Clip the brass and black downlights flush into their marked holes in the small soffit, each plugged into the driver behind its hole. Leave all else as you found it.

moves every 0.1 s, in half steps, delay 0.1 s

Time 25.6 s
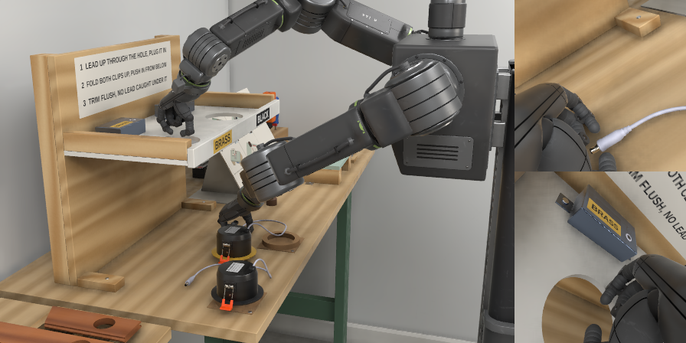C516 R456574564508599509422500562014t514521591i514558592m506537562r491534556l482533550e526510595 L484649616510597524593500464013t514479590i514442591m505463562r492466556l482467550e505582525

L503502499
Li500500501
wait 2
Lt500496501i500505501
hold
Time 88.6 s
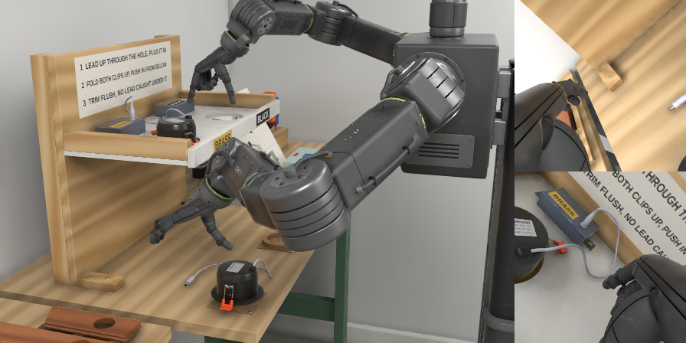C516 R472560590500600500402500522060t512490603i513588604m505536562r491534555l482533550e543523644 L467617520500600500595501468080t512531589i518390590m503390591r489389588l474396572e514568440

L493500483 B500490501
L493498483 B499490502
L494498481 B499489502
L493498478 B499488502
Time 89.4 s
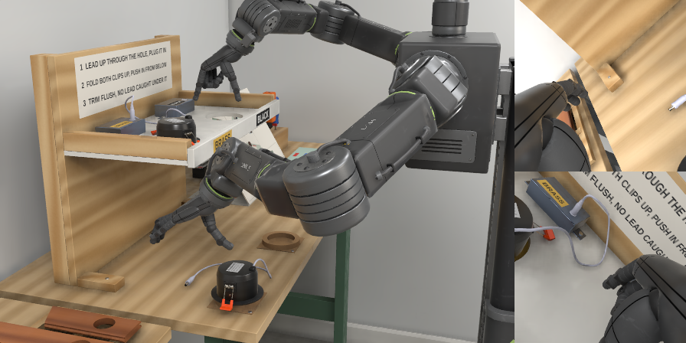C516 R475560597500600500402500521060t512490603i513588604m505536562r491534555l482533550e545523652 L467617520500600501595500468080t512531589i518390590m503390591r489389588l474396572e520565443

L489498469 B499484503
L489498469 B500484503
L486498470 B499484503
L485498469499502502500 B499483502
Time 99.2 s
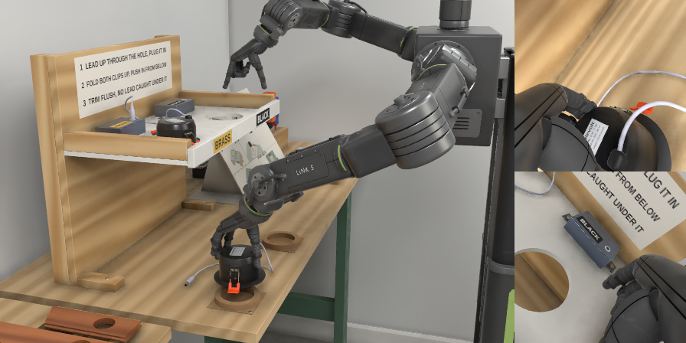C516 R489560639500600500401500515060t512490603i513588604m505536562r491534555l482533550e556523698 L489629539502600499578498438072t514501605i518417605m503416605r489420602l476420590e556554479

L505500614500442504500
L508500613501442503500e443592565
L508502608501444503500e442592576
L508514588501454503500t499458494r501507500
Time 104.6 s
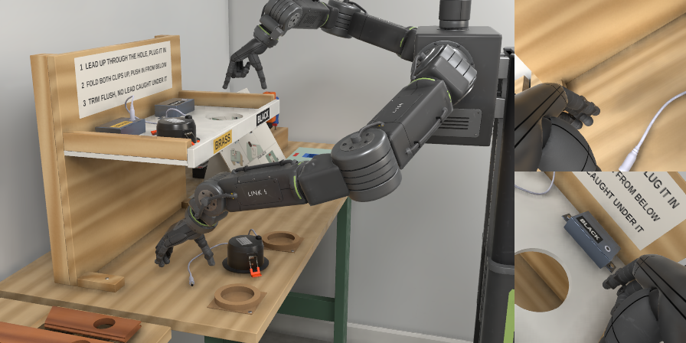C516 R489560639500600500401500515060t512490603i513588604m505536562r491534555l482533550e556523698 L461634545509597524595499469080t513512602i516412605m503426604r489419603l477414587e542570492

Lm502527466r502537457l506549467
Lr502514465l505525461
Lr501502484l501504476
Lm500501494l500499492
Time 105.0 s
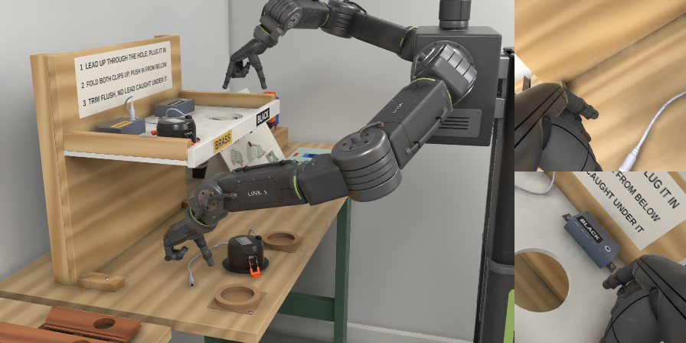C516 R489560639500600500401500515060t512490603i513588604m505536562r491534555l482533550e556523698 L461634545509597524595499469060t512511603i513415605m505463567r492466559l482468555e542570492

Rt500502501i499499500 Lt501497501i500501500r500500498l500500497
R498504495502488501500t500509500i499494501e499496497 L504504497500492500500t501491501i500505499
R491514486504470502500t501514495i500489494e502486496 L507512490500478500500t501488496i500511491
R484522478505452503500t500514489i500490490e500490496 L510522485499466502500t500486489i500510489
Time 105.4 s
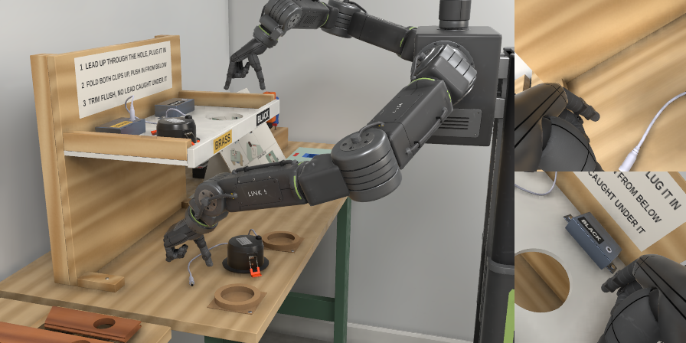C516 R489560639500600501401500512051t512496604i512582606m505536562r491534555l482533550e556523698 L461635545508597524596499471050t513504604i513420606m505463562r492466555l482467550e542570492

R480524474505442503500t500511488i500493488e496504498 L512526481499460502500t499489487i500509487
R478526473505438503500t501511491i501493490e490520497 L514526482501458503500t500490490i501509493
R478528473505438503500t501511496i501490495e487528495 L512526481501456503500t501489496i501510497
R478528473506438506500t501509499i501490498 L512528481499456502500t501490498i500505499
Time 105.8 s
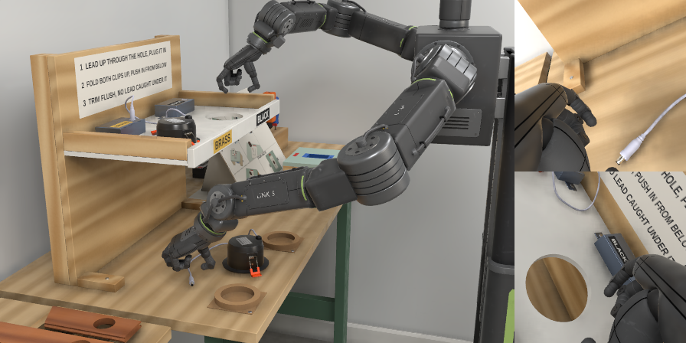C516 R485564634499600504402500481028t513512591i513568593m505536562r491534555l482533550e556522697 L462639542502597526600500493027t513489591i513434592m505463562r492466555l482467550e544571491

R478528473506438506500t500504500i500495500 L511528483499456502500t500496500i500505500
R478528473506438506500i501495500 L509522487500464500500t500499500i501505500
R478528473505438503500
R478528473505440503500 Lt500499500i500502500
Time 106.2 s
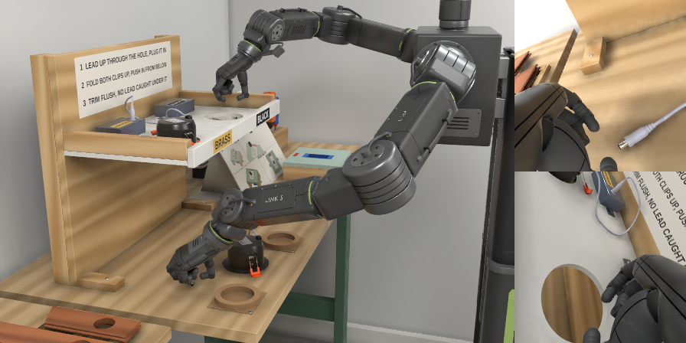C516 R481569630495600507415499448017t514518591i514560592m505536562r491534555l482533550e553527696 L464643539496597525599500516017t514483591i514441591m505463562r492466555l482467550e547575491

R478526473504440505500t500503500 Lt501497500
R484522478504452505500t500501499i500497499 L504498500t500496498i500505498r500500499l500500499
R493514487503468504500t501507497i501491496m500500498r500500498l501500498 Lt500498500i500499500r499500500l501500500e496494500
Rt500500499i500499500m500501500r500499500l501500500 Lt500497499i500503499r499500500
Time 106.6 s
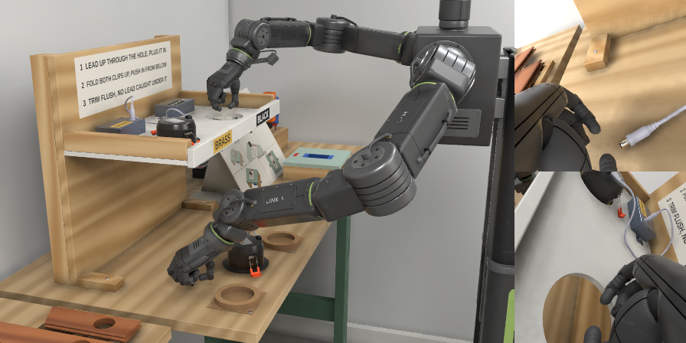C516 R477573625491599508435500424014t514520590i514557591m505536562r491534555l482533550e549533692 L464644539496597525598500518012t514479590i515445591m505463562r492466555l482467550e547575491

Rt500500501i499503501m500500501r500500501 Lt500500501i499498501r500500501
R504498502r500500501l500500501
Li500498501
L502500505i500499500
L498508517
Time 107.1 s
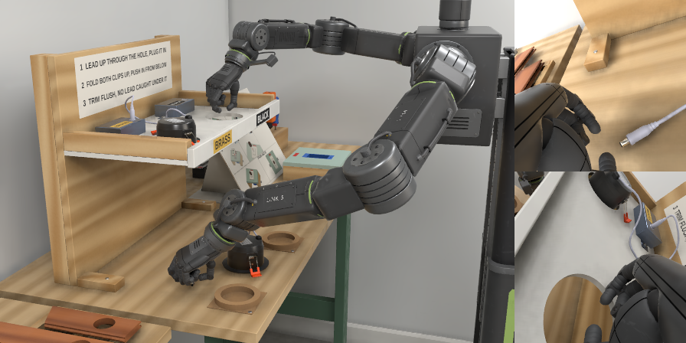C516 R477574625490599508438500422013t514521591i514558591m505536563r492534556l482533550e549534692 L464644539495597525598500518013t514479591i514443592m505463562r492466556l483467550e547574491

L496514529499502502500
L495520536
L496522534
L498522526500502500500
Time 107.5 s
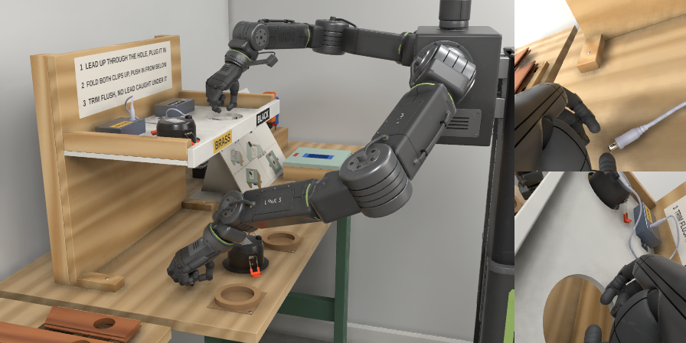C516 R477574625490599508438500422014t514521591i514558591m505536563r492534556l482533550e549534692 L463646542495597525599500517013t514479591i514442591m505463562r492466556l483467550e546577493

L501520516
hold
hold
hold
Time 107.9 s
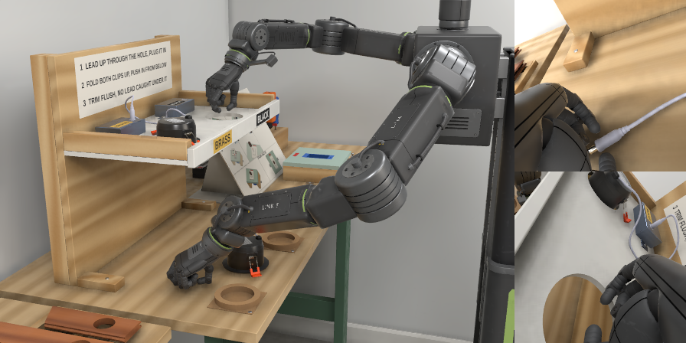C516 R477574625490599508438500422014t514521591i514558591m505536563r492534556l482533550e549534692 L462649545496597525599500516013t514479590i514442591m505463562r492466556l483467550e545580496

hold
Lt501497500i500503500
Lt501495500i501505500
hold
Li500504500
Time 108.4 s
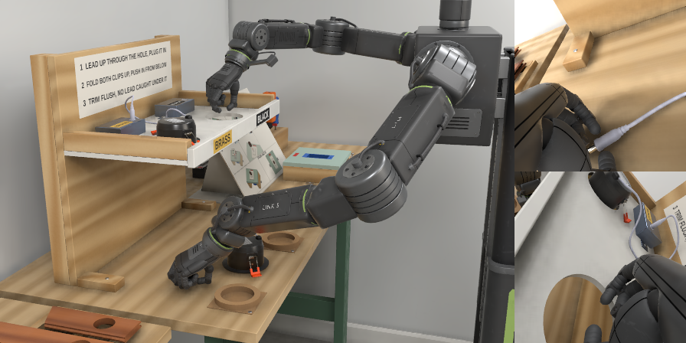C516 R477574625490599508438500422014t514521591i514558591m505536563r492534556l482533550e549535692 L462649545496597525599500516010t514476590i515445591m505463562r492466556l483467550e545580496

Li500504501
Li500504501
Lt500498500i501505500
L504502502t500497500i501505500
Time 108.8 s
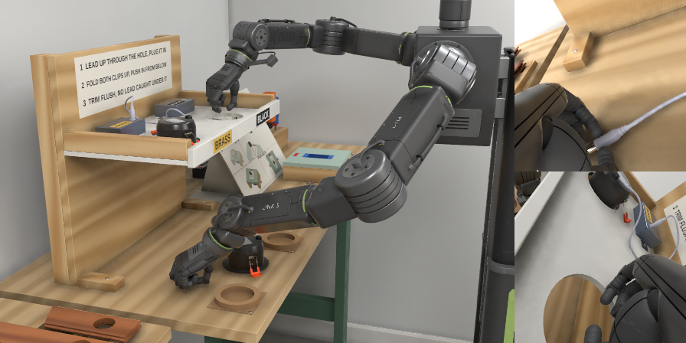C516 R477574625490599508438500422014t514521591i514558591m505536563r492534556l482533550e549534692 L462649545496597525599500516004t515473590i515450592m505463562r492466556l483467550e545580496

Lt499499500i500503500
Lt500499499i500502499r500500499
Lt500496498i500504497m500500498r500500498l500500498
Lt501494497i501506496m500500497r500500497
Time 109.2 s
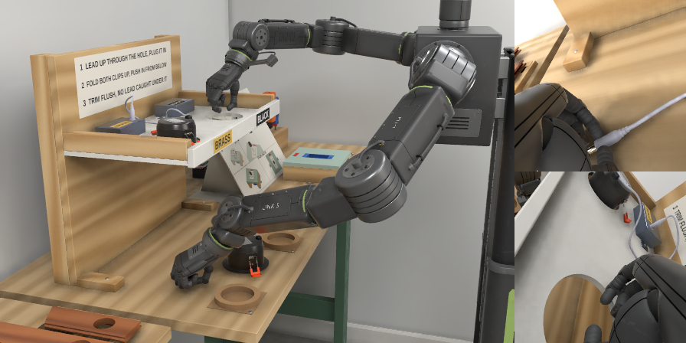C516 R477574625490599508438500422014t514521591i514558591m505536563r492534556l482533550e549534692 L462649545495597525599500516002t515473590i515452592m505463562r492466556l483467550e545580496

Ll501500498
Lt501493498i501506498m500500497r500500498l501500498
Lr500500498
Lm500500497r500500498l500500498
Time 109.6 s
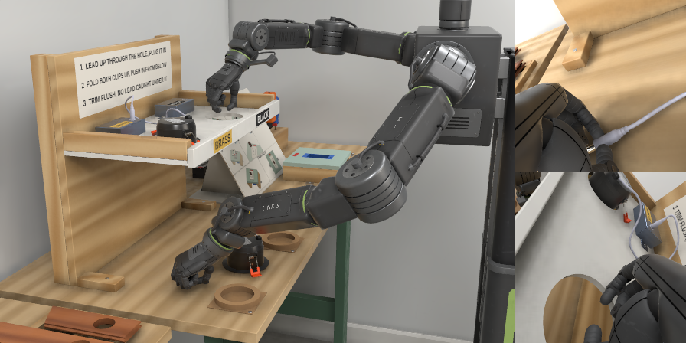C516 R477574625490599508438500422014t514521591i514558591m505536563r492534556l482533550e549534692 L462649545496597525599500516001t515472589i516454590m505463559r492467553l483467548e545580496

Lr500500498l500500498
hold
Li501506497m500500498r500500498l500500498
L502492501500514500500
L501478503500534500500
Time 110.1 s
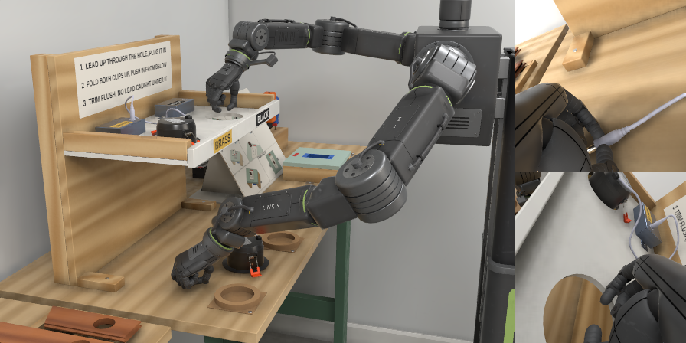C516 R477574625490599508438500422014t514521591i514558591m505536563r492534556l482533550e549534692 L462649545496597525599500516001t515472589i516454591m505463555r492467550l482467545e545580496

L504458509508546502500m500499498r500499499l500499499
L508440520519548503500
L515426535534538504500
L520416551550526504500r500499499l500499499
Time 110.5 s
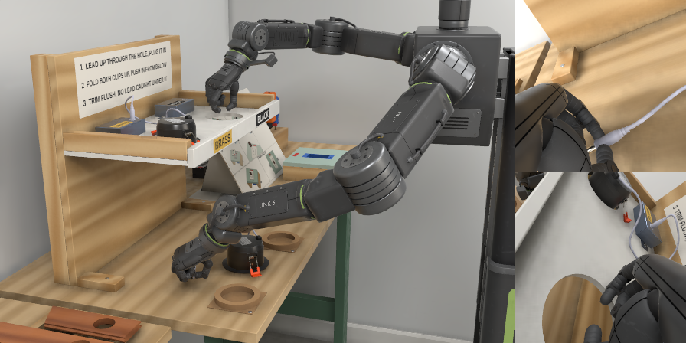C516 R476574625490599508438500422014t514521591i514558591m505536563r492534556l482533550e549534692 L463645547501596529600500495001t515472590i516454591m505462553r492466548l482466543e544575493

L526412566562514503500
L529412574569508502500
L531416582570502501500
L532422589571500499500r499499499l500499500
